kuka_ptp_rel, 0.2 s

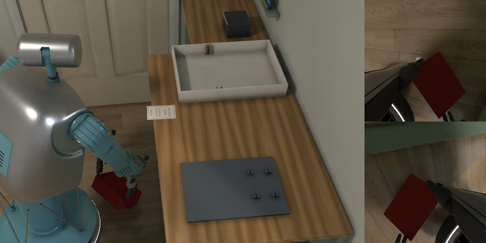R joints 47 5 -63 33 67 -46 114, 417 -46 219, -2 84 -55, -34 -52 -78, 29, tips 56 104 75, 26 143 96, 4 153 102. L joints 47 5 -62 33 66 -46 114, 418 39 220, -1 -85 -53, 34 -51 79, 31, tips 55 -104 74, 27 -145 95, 5 -154 102. Torso joints 21. Base. Camera -345 -1144 2049, 51 46 -73, 68 -73 1

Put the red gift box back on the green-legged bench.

R: PTP_REL {A1 0.63, A2 -0.33, A3 0.28, A4 -0.64, A5 0.05, A6 -0.06, A7 -0.46}
R: GRIP(25.5)
R: SET_middle({middle_x 0.2, middle_y 1.2, middle_z -0.7})
L: PTP_REL {A1 0.36, A2 0.22, A3 0.06, A4 0.53, A5 -0.29, A6 -0.16, A7 0.41}
L: GRIP(26.9)
L: SET_middle({middle_x -1.1, middle_y -1.7, middle_z -0.8})
